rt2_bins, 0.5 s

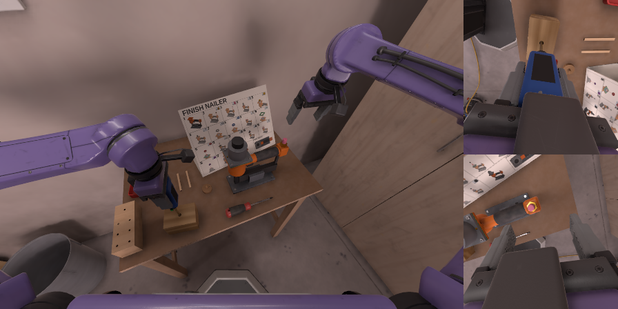R 553 -228 313, 25 5 -97, 19 -98 0, 84. L 335 177 214, 1 -2 -100, 99 17 0, 46. Base. Head 0 49. Camera 128 0 623, 66 0 -76, 0 -100 0

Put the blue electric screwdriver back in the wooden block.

0 128 128 128 128 128 128 27 128 128 93 128 128 128 156 128 128 128 128 128
